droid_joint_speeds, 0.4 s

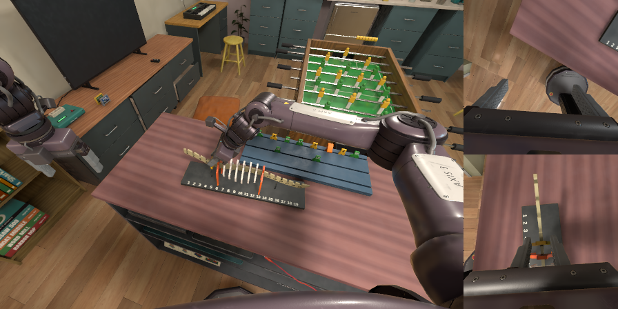R joints 79 29 -91 83 -52 1 -109, 571 10 136, 18 50 -85, 94 -33 0, 32. L joints 136 58 -136 100 -81 21 124, 472 367 265, 0 0 -100, 0 -100 0, 110. Torso joints 830. Base. Head -7 50. Camera 134 -7 676, 64 -7 -77, -11 -99 0

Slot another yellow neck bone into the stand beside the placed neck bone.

[0.06, 0.02, 0.04, 0.05, -0.07, 0.00, 0.08, 0.71, 0.00, 0.00, 0.00, 0.00, 0.00, 0.00, 0.00, 0.00, 0.000, 0.000, 0.000, 0.000, 0.00, 0.00]
